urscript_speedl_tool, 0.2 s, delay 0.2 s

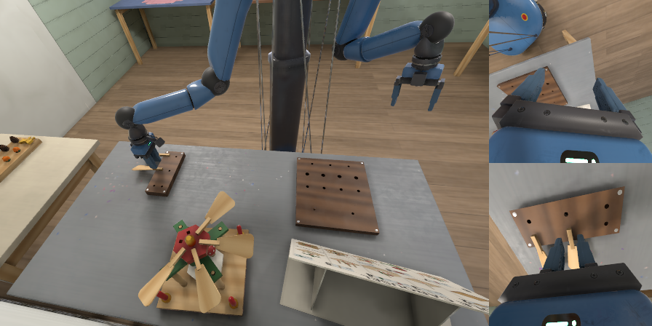R -418 665 603, 3 100 -1, -16 -1 -99, 27. L 522 488 644, 9 98 -17, 78 -18 -60, 94. Base. Camera 721, -6 76 65, 100 8 0

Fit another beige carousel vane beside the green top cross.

speedl(in_tool([-0.005, -0.002, 0.060, 0.00, 0.00, 0.00]), a=5) # right
rq_move(182) # right
speedl(in_tool([0.000, 0.000, 0.000, 0.00, 0.00, 0.00]), a=5) # left
rq_move(0) # left
set_base([0.000, 0.000, 0.00])
